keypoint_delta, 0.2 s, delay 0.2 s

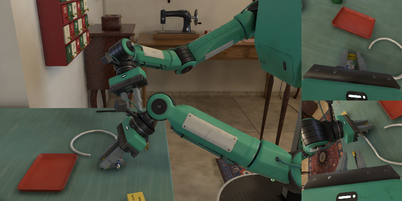R -50 346 764, 20 67 -71, -90 42 14, 26. L -120 433 632, -72 68 -16, -22 0 98, 24. Camera 453, 0 38 92, 100 0 0

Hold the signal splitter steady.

R500500500 L514476498503498505488501551
